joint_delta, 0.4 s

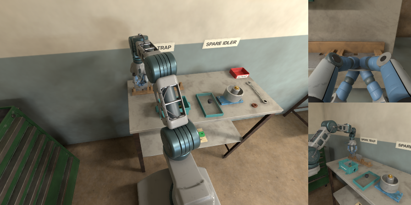R joints -4 -7 39 65 0 76 -32, 696 102 79, 0 0 -100, 73 68 0, 4, tips 0 -12 157, 12 0 156, 0 12 157, -12 0 157. Torso joints 540. Base. Camera 17 148 650, 65 -13 -75, -20 -98 0

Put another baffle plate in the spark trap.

R495508489432495579501496t500525483i465500472m500464472r536500471 B500500500
